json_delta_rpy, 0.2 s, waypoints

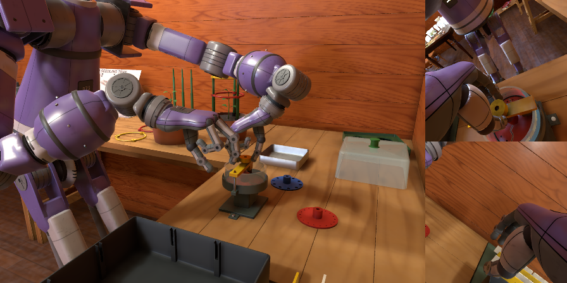R 518 -108 212, 47 9 -88, 87 15 47, 39, tips 15 20 124, 24 74 125, 6 74 126, -10 40 66. L 483 113 143, 0 0 -100, 97 26 0, 25, tips 15 -27 124, 24 -67 125, 7 -67 125, -10 -40 64. Base. Camera 779 -630 434, -45 84 -30, 88 47 -1

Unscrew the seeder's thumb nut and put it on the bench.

{"right": {"position": {"x": 0.0, "y": 0.1, "z": -0.7}, "rotation": {"roll": -0.1, "pitch": 0.0, "yaw": 0.0}, "thumb": {"thumb_x": 0.1, "thumb_y": -0.3, "thumb_z": 0.0}, "index": {"index_x": 0.0, "index_y": 0.2, "index_z": 0.0}, "middle": {"middle_x": 0.0, "middle_y": 0.2, "middle_z": 0.1}, "ring": {"ring_x": 0.0, "ring_y": 0.0, "ring_z": 0.1}}, "left": {"position": {"x": 0.0, "y": 0.7, "z": 0.0}, "rotation": {"roll": 0.0, "pitch": 0.0, "yaw": 26.0}, "grip": 0.10, "thumb": {"thumb_x": 1.0, "thumb_y": -14.0, "thumb_z": -3.0}, "index": {"index_x": -1.0, "index_y": 7.0, "index_z": -1.0}, "middle": {"middle_x": -1.0, "middle_y": 9.0, "middle_z": -3.0}, "ring": {"ring_x": 0.0, "ring_y": 0.0, "ring_z": -3.0}}, "base": {"forward": -0.1, "left": -0.1, "turn_left": 0.0}}
